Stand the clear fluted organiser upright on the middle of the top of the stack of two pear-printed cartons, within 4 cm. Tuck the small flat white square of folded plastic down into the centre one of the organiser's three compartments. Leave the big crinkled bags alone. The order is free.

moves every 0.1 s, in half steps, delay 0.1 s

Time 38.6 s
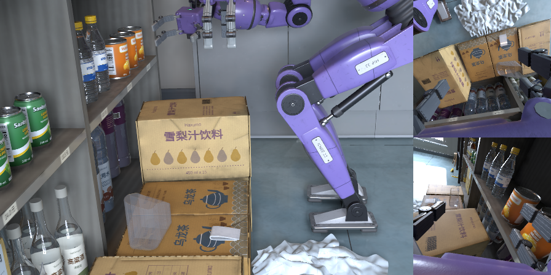C521 R468582675456525414411496545128e579575738 L508567569500600500488500401128e566494509

hold
R499502492 L499504494498502500500
R498504475502498498500 L498510488494504501500
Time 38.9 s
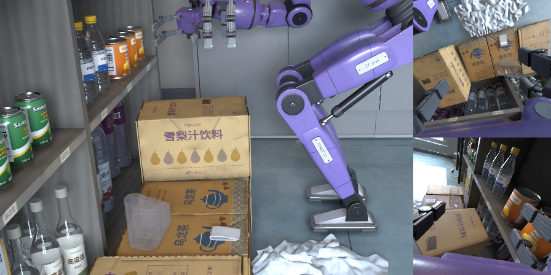C521 R468582674456526414411496544128e579575738 L507567568500600499486499401128e566494509

R496506449507498497500 L496524473488506502500
R494512422509496495500 L493538456481510503500
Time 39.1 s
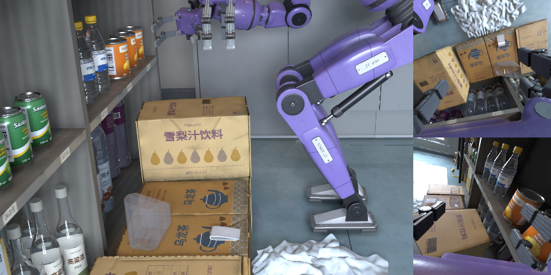C521 R468583667457529414410496543128e577576737 L507571565499600493484493402128e565493509

R493516406511496496500e463514468 L491548444477514504500
R492516399513494496500e458516457 L490552440473514506500
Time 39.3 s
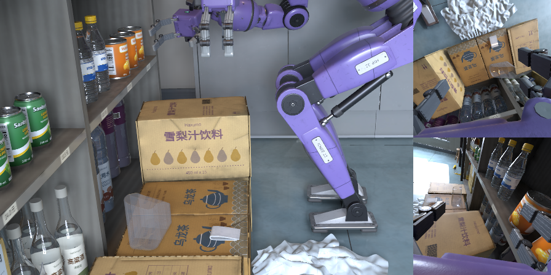C521 R467584659459532414409496542128e573577733 L506575560498599486479486403128e564492509

R492514397513494496500 L490552436473516506500
R493514395511494494500 L492550438473516506500
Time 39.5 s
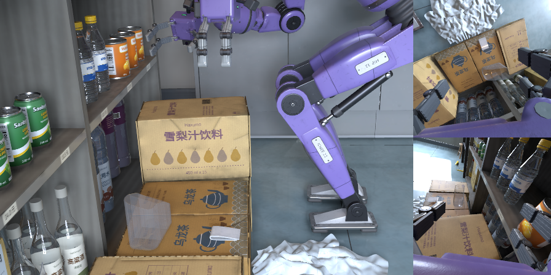C521 R466586647462537415408495539128e567579728 L505581553495597476474476406128e561490509

R495516396511496494500 L493548442474518508500
R494516398513496494500 L490544448476520508500
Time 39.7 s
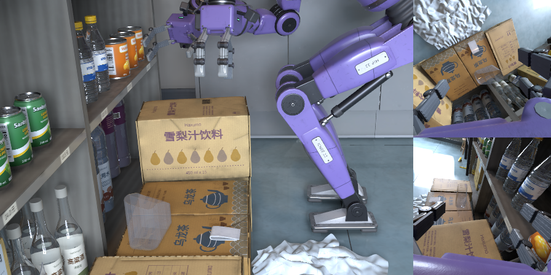C521 R465588635464541416407496537128e562580722 L504586546490594467469466411128e558488510

R494516398513494494500e452506431 L491540454480520511500
R493516395513494494500e453502426 L492536460484520512500
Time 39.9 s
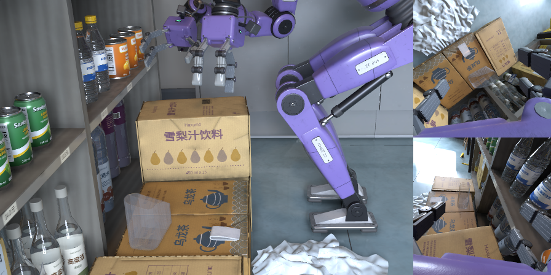C521 R464590621468547418406496534128e557581714 L503592540482590460462456419128e556488510

R493514395513494496500e453498426 L496530465486522512500
R493514395513494496500 L497526471488524512500e508502499
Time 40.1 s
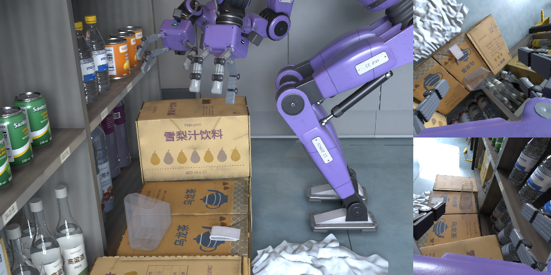C521 R463592609471551419405496532128e551580706 L502595536475587457457450425128e556488510

R495516396511496494500 L497522479490526513500
R494516398511496494500 L497518483494528513500
